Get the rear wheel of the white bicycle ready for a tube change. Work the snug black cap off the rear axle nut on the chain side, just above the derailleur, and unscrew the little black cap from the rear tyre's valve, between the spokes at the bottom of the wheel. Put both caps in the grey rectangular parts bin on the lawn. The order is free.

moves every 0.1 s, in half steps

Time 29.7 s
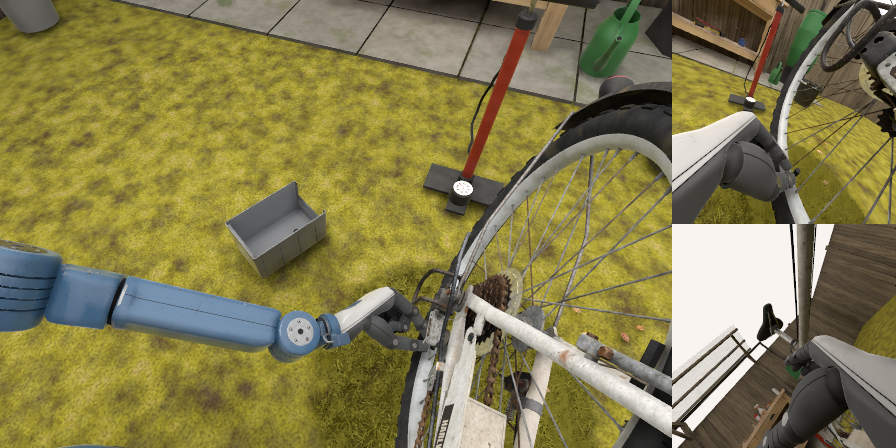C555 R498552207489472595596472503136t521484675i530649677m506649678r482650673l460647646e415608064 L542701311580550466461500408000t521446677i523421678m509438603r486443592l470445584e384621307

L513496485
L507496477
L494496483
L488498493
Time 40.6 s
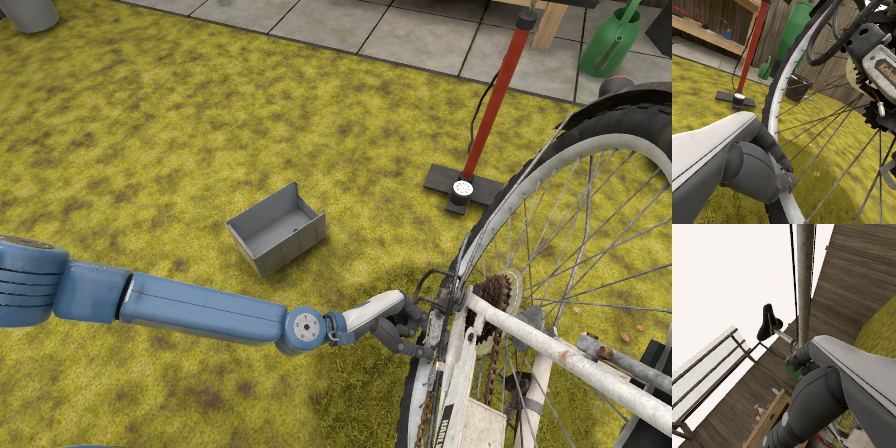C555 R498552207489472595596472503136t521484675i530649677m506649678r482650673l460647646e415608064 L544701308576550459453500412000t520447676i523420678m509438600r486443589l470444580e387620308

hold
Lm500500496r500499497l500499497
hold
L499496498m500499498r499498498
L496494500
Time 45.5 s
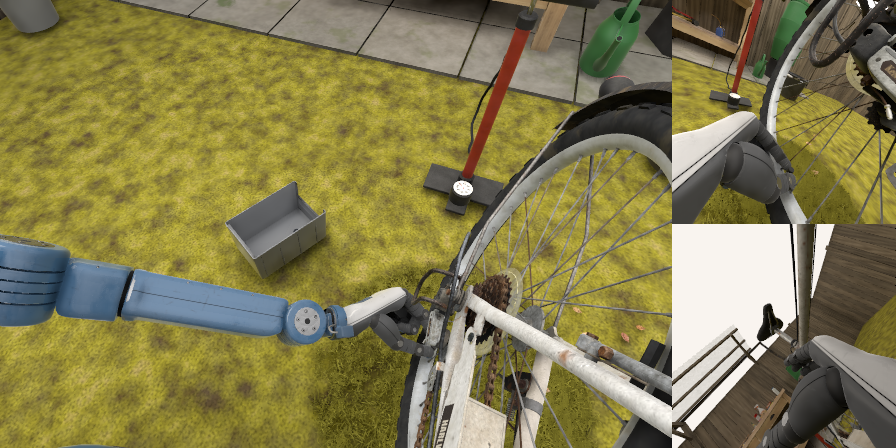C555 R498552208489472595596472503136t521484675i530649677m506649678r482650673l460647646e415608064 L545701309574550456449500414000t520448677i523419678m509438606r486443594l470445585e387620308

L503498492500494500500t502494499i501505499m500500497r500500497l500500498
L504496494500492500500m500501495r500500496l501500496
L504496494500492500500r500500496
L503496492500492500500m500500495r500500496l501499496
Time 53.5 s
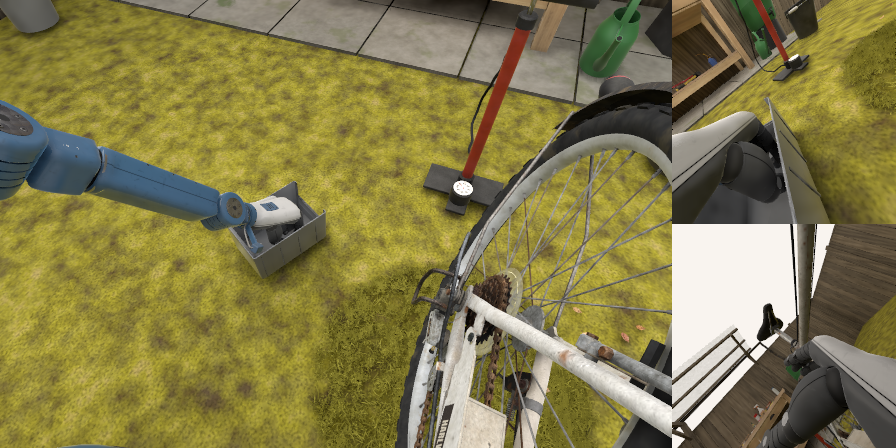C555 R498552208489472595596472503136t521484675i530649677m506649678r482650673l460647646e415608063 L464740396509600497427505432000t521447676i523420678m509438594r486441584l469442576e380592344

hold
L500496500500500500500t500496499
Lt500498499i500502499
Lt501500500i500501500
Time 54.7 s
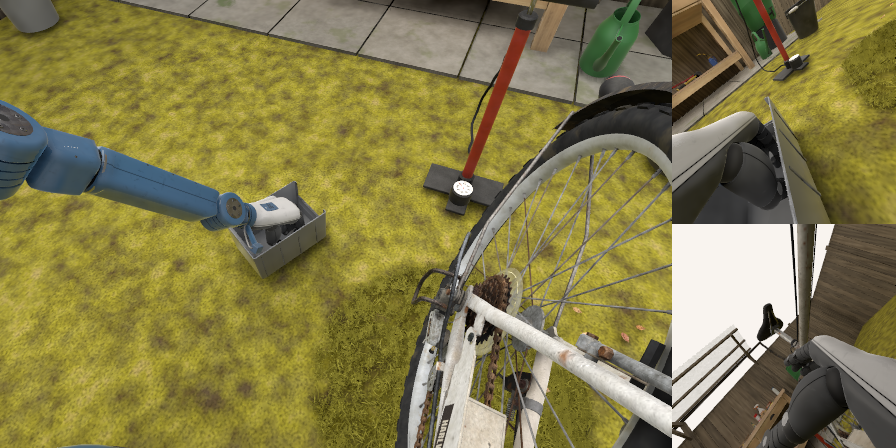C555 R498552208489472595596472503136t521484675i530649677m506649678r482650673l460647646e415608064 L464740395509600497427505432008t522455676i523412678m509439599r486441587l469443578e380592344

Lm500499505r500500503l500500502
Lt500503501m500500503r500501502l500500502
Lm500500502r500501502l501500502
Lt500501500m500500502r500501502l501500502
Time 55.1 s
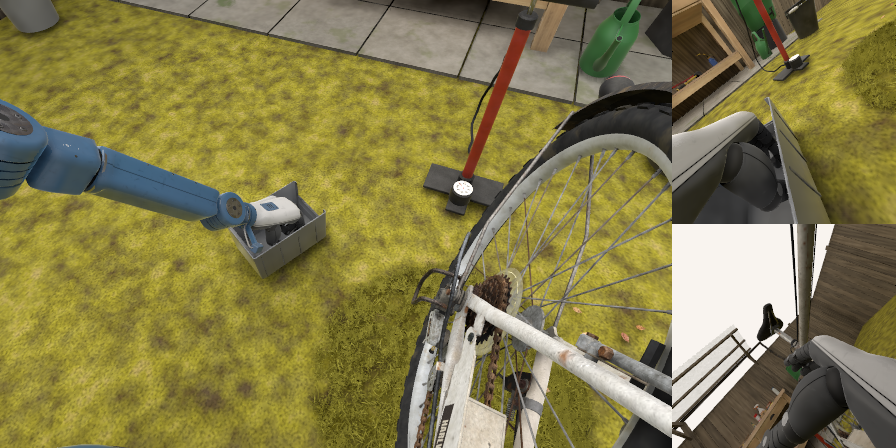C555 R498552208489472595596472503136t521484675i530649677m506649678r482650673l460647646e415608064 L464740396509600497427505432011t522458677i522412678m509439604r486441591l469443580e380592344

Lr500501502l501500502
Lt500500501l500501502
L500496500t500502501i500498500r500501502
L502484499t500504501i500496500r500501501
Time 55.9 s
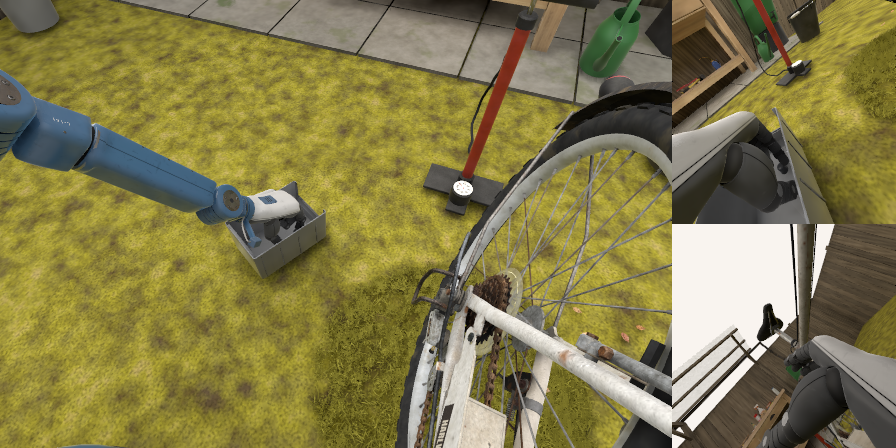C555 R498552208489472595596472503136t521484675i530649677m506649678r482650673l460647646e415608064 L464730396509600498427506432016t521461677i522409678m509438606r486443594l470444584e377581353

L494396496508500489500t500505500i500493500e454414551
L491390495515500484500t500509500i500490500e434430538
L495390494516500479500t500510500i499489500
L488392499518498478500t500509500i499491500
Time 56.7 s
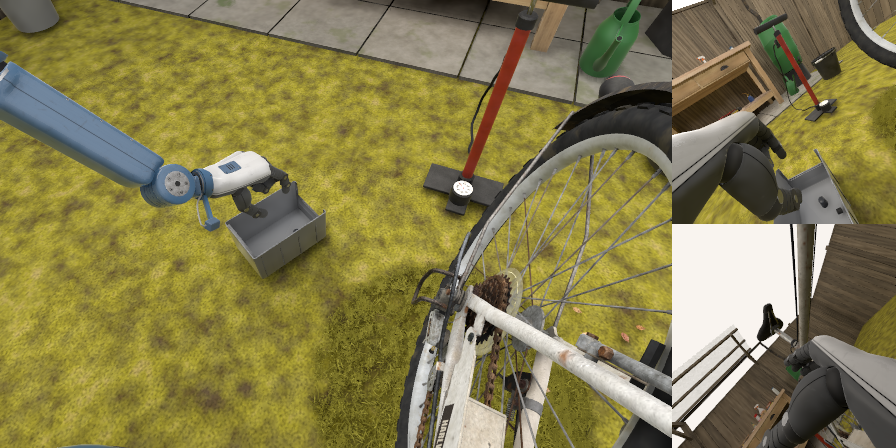C555 R498552208489472595596472503136t521484675i530649677m506649678r482650673l460647646e415608063 L457691398529594519432534435037t521474677i521393678m509438606r486443594l470445584e352555364

L450460522500502496500
L469476515
L487488504
hold
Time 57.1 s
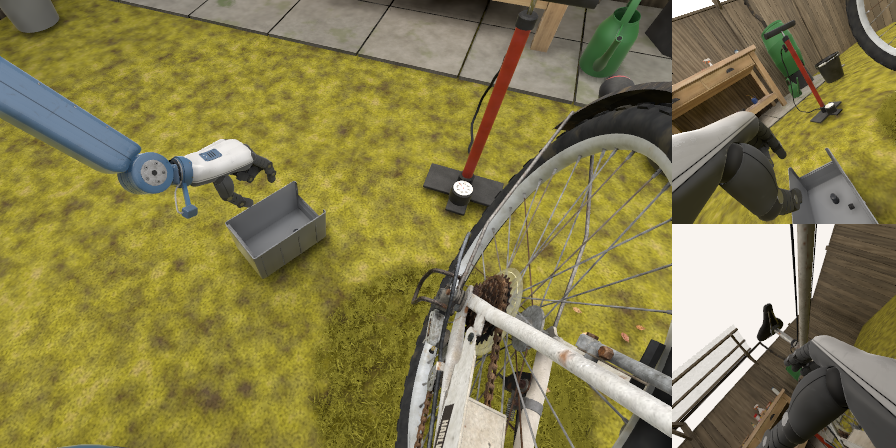C555 R498552208489472595596472503136t521484675i530649677m506649678r482650673l460647646e415608063 L450686401531593518433535435037t521474677i521393678m509438606r486443594l470445584e347549365

hold
hold
hold
hold
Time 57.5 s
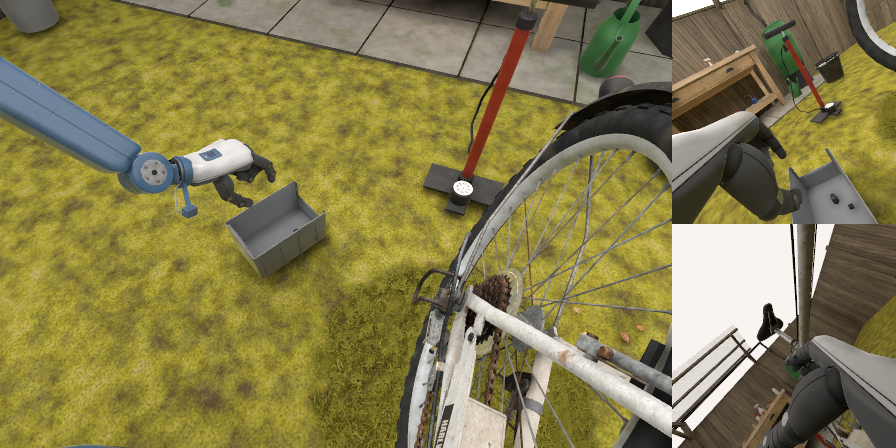C555 R498552208489472595596472503136t521484675i530649677m506649678r482650673l460647646e415608063 L450686401531593518433535435037t521474677i521393678m509438606r486443594l470445584e347549365

hold
hold
hold
hold
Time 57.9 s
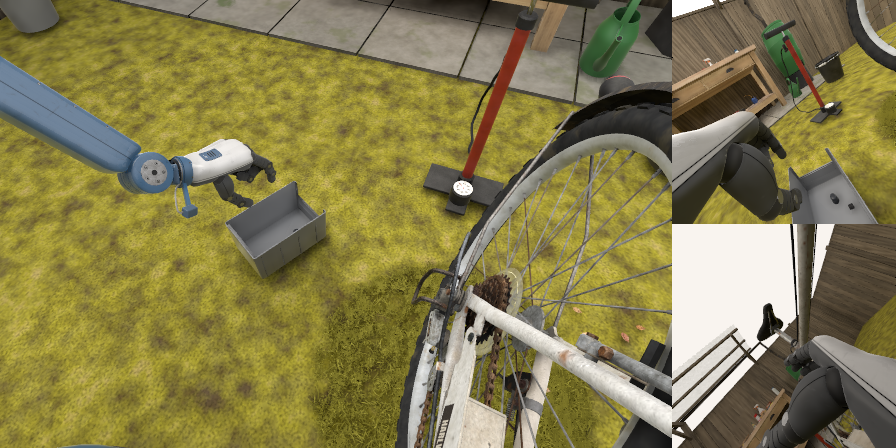C555 R498552208489472595596472503136t521484675i530649677m506649678r482650673l460647646e415608063 L450686401531593518433535435037t521474677i521393678m509438606r486443594l470445584e347549365

done
